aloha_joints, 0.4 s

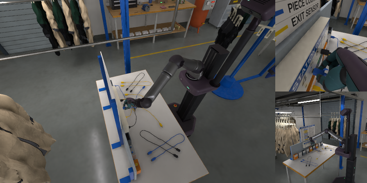R joints -13 60 16 58 112 -68 -27, 751 106 208, 53 -1 -85, 0 -100 1, 0, tips 13 40 122, 15 63 126, 6 45 62, -10 43 56, -22 41 51. Torso joints 763. Base. Camera 863 679 1087, -23 -61 -76, -94 34 1
[-0.235, 1.052, 0.278, 1.020, 1.952, -1.187, -0.475, 0.00, 0.013, 0.040, 0.122, 0.015, 0.063, 0.126, 0.006, 0.045, 0.062, -0.010, 0.043, 0.056, -0.022, 0.041, 0.051, 0.763, 0.000, 0.000, 0.000]

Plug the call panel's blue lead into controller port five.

[-0.239, 1.073, 0.281, 0.983, 1.950, -1.182, -0.489, 0.00, 0.021, 0.074, 0.102, 0.025, 0.016, 0.098, 0.006, 0.045, 0.062, -0.010, 0.043, 0.056, -0.021, 0.041, 0.051, 0.763, 0.000, 0.000, 0.000]
